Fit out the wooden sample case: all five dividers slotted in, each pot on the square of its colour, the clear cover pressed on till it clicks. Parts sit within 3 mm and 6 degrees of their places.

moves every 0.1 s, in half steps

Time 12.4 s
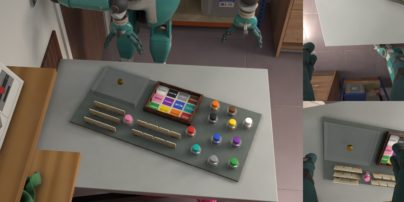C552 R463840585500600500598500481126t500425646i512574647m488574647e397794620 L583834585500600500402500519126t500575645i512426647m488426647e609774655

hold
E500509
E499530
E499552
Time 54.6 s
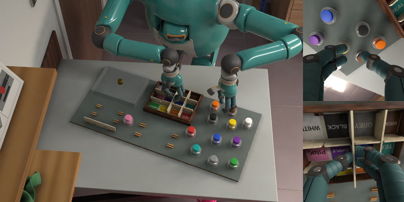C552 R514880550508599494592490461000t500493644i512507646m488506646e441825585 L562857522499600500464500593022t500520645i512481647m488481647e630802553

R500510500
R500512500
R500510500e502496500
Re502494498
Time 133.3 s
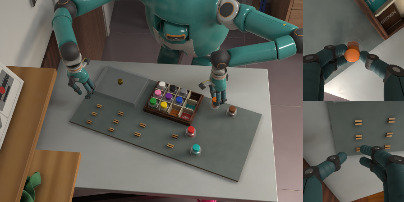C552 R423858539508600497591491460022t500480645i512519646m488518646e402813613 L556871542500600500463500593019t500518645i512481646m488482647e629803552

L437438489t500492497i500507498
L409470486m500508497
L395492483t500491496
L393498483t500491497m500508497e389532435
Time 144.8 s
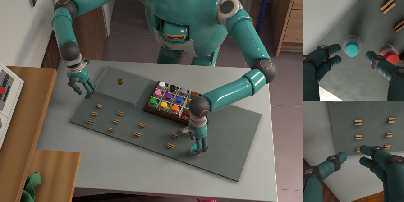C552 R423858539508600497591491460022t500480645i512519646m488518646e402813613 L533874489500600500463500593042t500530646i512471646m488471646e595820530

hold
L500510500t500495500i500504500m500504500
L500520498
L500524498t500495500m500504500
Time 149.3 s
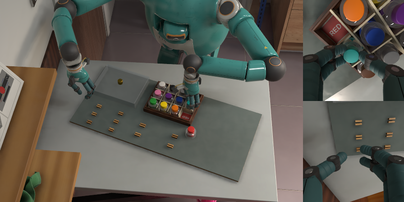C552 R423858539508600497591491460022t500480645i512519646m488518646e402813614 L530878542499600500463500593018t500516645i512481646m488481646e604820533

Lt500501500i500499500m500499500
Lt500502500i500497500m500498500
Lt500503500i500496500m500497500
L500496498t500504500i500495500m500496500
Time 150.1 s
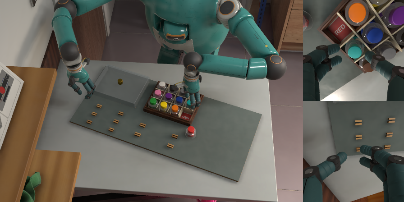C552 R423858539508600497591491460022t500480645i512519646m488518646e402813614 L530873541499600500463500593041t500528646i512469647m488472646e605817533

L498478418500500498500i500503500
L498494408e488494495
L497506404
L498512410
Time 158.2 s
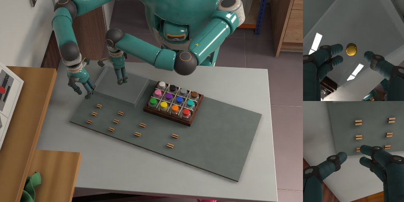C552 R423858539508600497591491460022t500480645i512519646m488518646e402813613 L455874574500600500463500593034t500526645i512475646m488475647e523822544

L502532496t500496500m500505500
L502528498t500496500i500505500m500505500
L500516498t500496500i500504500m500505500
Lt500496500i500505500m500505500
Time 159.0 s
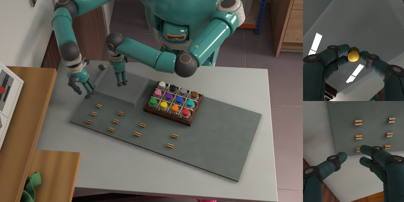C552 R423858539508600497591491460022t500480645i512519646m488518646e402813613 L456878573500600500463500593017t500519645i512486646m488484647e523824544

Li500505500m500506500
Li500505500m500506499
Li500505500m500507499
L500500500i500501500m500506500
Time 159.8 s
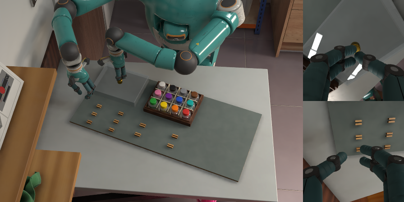C552 R423858539508600497591491460022t500480645i512519646m488518646e402813613 L456871573500600500463500593000t500510642i512497644m488497644e523820544

L520434491t500484492i500514494m500513494
L537450484502500500500t500508506i500495505m500494505
L531474487t500506505i500495504m500495504
Lt500504504m500496503
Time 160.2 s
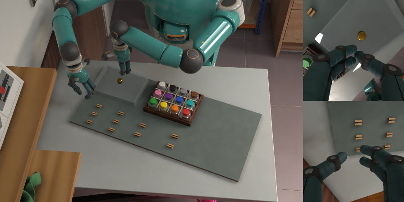C552 R423858539508600497591491460022t500480645i512519646m488518646e402813613 L462860571500600500463499593000t500511644i512497646m488497646e528815540

Lt500499502
Lt500500501i500494501m500494501
L494508504t500509500i500485500m500485500
L486520509t500518500i500478500m500478500
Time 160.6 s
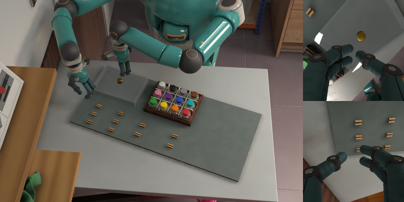C552 R423858539508600497591491460022t500480645i512519646m488518646e402813613 L460861571500600501463499593010t500515646i512488646m488488646e528815541

L477536513
L471546515
L477544513i500495500
L488538509
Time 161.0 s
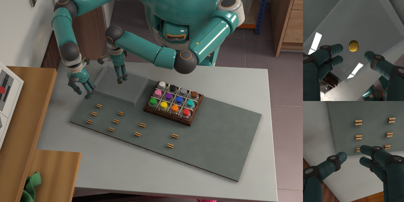C552 R423858539508600497591491460022t500480645i512519646m488518646e402813613 L456869574500600501463500593037t500528646i512474646m488474646e523819544

L496524504
hold
hold
hold
L500512498t500495500i500505500m500504500
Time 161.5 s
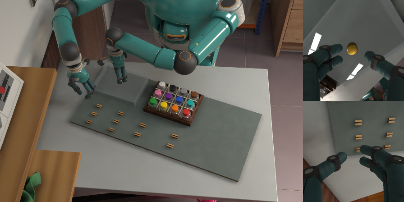C552 R423858539508600497591491460022t500480645i512519646m488518646e402813613 L455872575500600501463499593038t500528646i512473646m488473646e523821544

L500526500498500500500
L500530500t500495500m500504500
L500526500t500495500i500505500m500504500
L500516500t500495500i500505500m500504500
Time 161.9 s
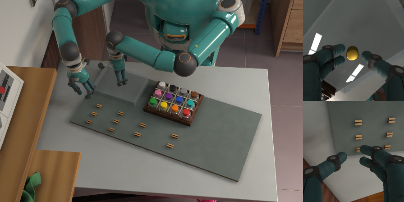C552 R423858539508600497591491460022t500480645i512519646m488518646e402813613 L455878574500600500463500593027t500523646i512478646m488478646e523824544

Lt500495500m500504500
Lt500495500i500505500m500504500
Lt500494500i500505500m500504500
Lt500494499i500505500m500504500
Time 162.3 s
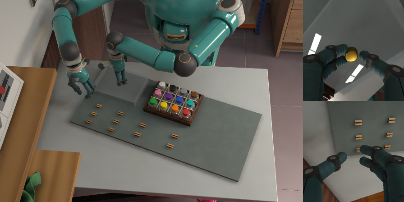C552 R423858539508600497591491460022t500480645i512519646m488518646e402813613 L455878575500600500463500593020t500519646i512483647m488482646e523824544

Lt500494500i500499500m500504501
Lt500494499m500504500
Lt500498499i500502499m500500499
Lt500488494i500513496m500509496
Lt500477488i500521492m500518492
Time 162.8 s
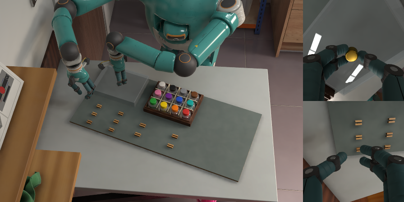C552 R423858539508600497591491460022t500480645i512519646m488518646e402813613 L455878575500600500463500593013t500515645i512484647m488484646e523824544

Lt500470482i500525489m500524489
Lt500471483
hold
Lm500521490
L500498498
L500482498
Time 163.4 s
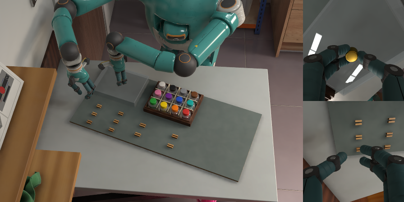C552 R423858539508600497591491460022t500480645i512519646m488518646e402813613 L455878574500600500463500593010t500513645i512486646m488487646e523824544

L500462500
L500438500
L502424500
L520430491
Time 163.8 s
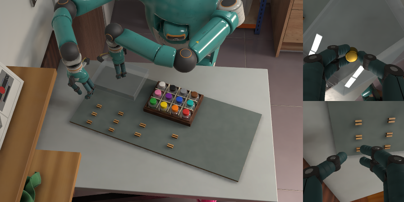C552 R423858539508600497591491460022t500480645i512519646m488518646e402813613 L456865574500600500463500593010t500513645i512486646m488487646e523818544

L541448482
L561472473e556474463
L574490466e570476459
L576498466502502498500e574490460
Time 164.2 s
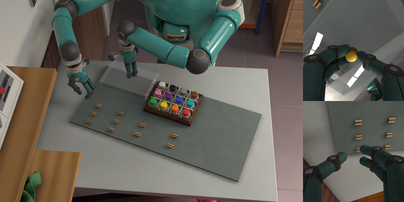C552 R423858539508600497591491460022t500480645i512519646m488518646e402813613 L468859569499600499463500593010t500513645i512486646m488487646e534812537

L576500466
L578500466
L576498466
L576498466
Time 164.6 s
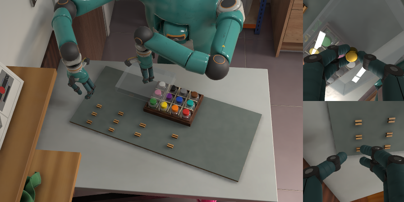C552 R423858539508600497591491460022t500480645i512519646m488518646e402813613 L487860561500600500464500593010t500513645i512486646m488487646e551812530

L576498466
L578500466500502500500
L576500466
L576500466
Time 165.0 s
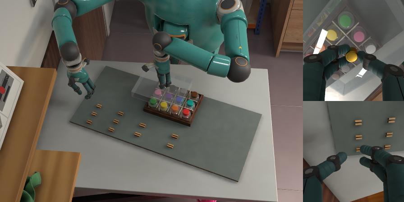C552 R423858539508600497591491460022t500480645i512519646m488518646e402813613 L502860554500600500465500594010t500513645i512486646m488487646e570813527

L573504469
L551518478
L527532489
L510526496
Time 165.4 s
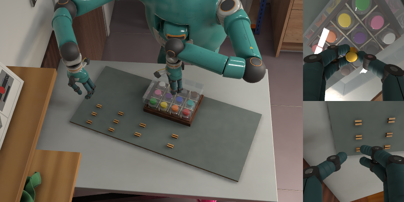C552 R423858539508600497591491460022t500480645i512519646m488518646e402813613 L514865549500600500465500594010t500513645i512486646m488487646e584815528

L502508498
hold
hold
L500510500
L498520502498500500500e500504500
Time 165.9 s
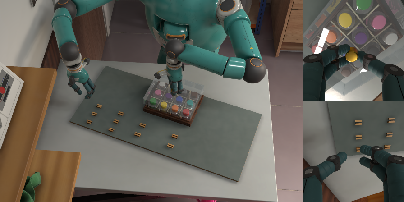C552 R423858539508600497591491460022t500480645i512519646m488518646e402813613 L514866549500600500465500594010t500513645i512486646m488487646e584816528

L500524502
L500522502498498500500
L500520502
L500514500
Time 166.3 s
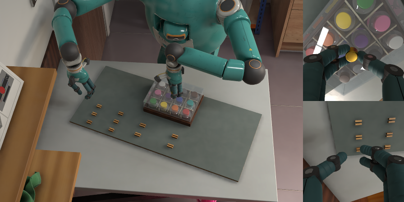C552 R423858539508600497591491460022t500480645i512519646m488518646e402813613 L514871549500600499464501593010t500513645i512486646m488487646e584818528

L500512500
L500510500
L500506500
hold
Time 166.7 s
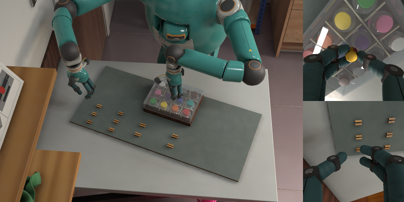C552 R423858539508600497591491460022t500480645i512519646m488518646e402813613 L514873549500600499464501593010t500513644i512486646m488487646e584819528

hold
L500508500
L500512500
L500516500
L500522500
L500526500
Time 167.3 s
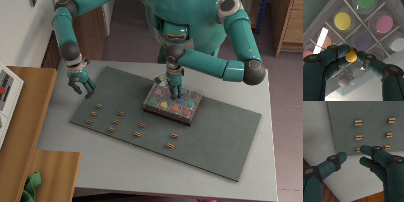C552 R423858540508600497591491460022t500480645i512519646m488518646e402813614 L513873549499600498464501593010t500513644i512486646m488486646e584819528

L502530500
hold
hold
L500520500
L500512500
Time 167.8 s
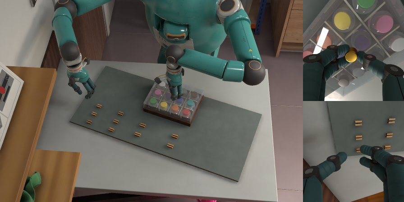C552 R423858540508600497591491460022t500480645i512519646m488518646e402813613 L514873549500600498464502593010t500513644i512486646m488486645e584819528

L500502500
L500494500
L500494500
L500494500
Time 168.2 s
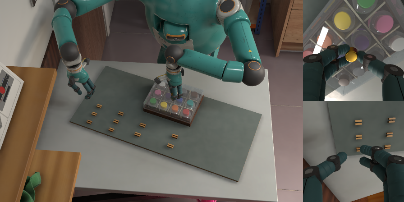C552 R423858539508600497591491460022t500480645i512519646m488518646e402813613 L514873549500600499464501593010t500513644i512486646m488486645e584819528

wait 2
L500496500t500478489i500518492m500516493
L500498500t500492497i500506498m500506498
Lt500501500i500499500m500499500
Lt500502500i500498500m500498500
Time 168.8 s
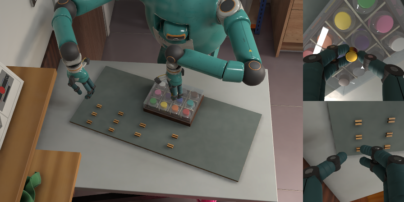C552 R423858539508600497591491460022t500480645i512519646m488518646e402813614 L514873549500600499464501593013t500515645i512485647m488485646e584819528

Lt500503500i500497500m500497500
L500496500t500503500i500496500m500496500
L500478500t500513500i500488500m500487500
L502456500t500516500i500485500m500484500
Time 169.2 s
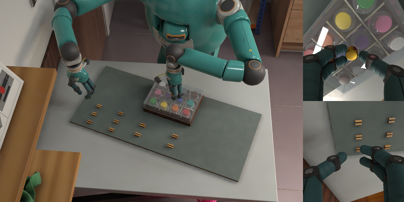C552 R423858539508600497591491460022t500480645i512519646m488518646e402813614 L514871549500600499464501593023t500520645i512479647m488480646e584818528

L514434493t500514500m500488500
L533422484
L561432471
L582454462m500499500e594460530
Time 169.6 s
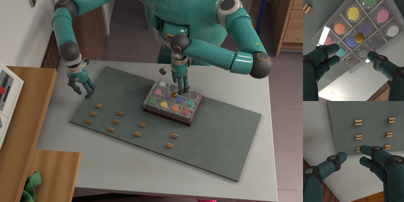C552 R423858539508600497591491460022t500480645i512519646m488518646e402813614 L521856546500600498464501593049t500534645i512467647m488468646e592810530

L594468456
L594470456
L578476464
L555484473
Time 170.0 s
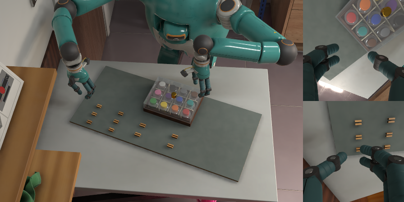C552 R423858539508600497591491460022t500480645i512519646m488518646e402813613 L540849537499600499464501593049t500534645i512467647m488468646e614803539

L529492485
hold
hold
L500500500
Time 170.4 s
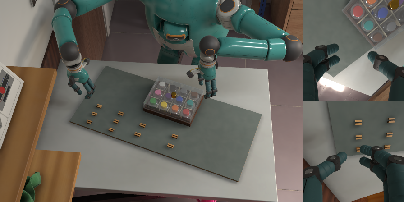C552 R423858539508600497591491460022t500480645i512519646m488518646e402813613 L544848535500600499464501593049t500534645i512467647m488467646e617802542

hold
hold
hold
hold
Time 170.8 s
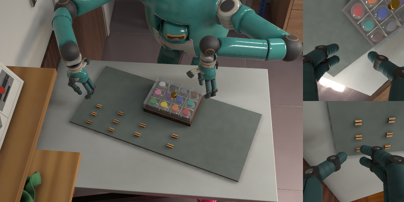C552 R423858539508600497591491460022t500480645i512519646m488518646e402813613 L544848535500600499464501593049t500534645i512467647m488467646e617802542

hold
hold
hold
hold
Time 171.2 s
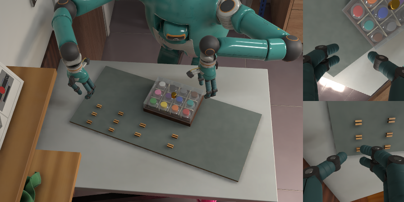C552 R423858539508600497591491460022t500480645i512519646m488518646e402813613 L544848535500600499464501593049t500534645i512467647m488467646e617802542

done
